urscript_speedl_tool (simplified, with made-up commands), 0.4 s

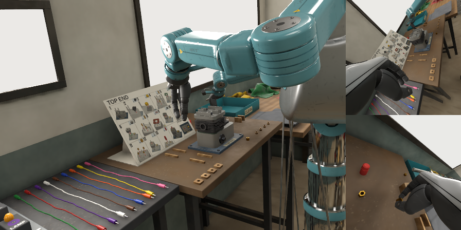R 177 431 1521, 0 100 0, -10 0 100, 2, tips 15 34 124, 16 57 125, 7 44 65. L 5 222 812, 0 100 0, 21 0 -98, 18, tips 15 -30 124, 21 -63 126, 4 -63 126. Base. Camera 498, -3 26 96, 99 10 0

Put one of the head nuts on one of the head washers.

right: speedl(in_tool([0.017, -0.046, -0.184, 0.00, 0.01, -0.13]), a=5)
right: rq_move(255)
right: set_thumb([0.000, 0.000, 0.000])
right: set_index([0.000, 0.000, 0.000])
right: set_middle([0.000, 0.001, -0.003])
left: speedl(in_tool([0.000, 0.000, 0.000, 0.00, 0.00, 0.00]), a=5)
left: rq_move(206)
left: set_thumb([0.000, 0.000, 0.000])
left: set_index([0.000, 0.000, 0.000])
left: set_middle([0.000, 0.000, 0.000])
set_base([0.000, 0.000, 0.000])
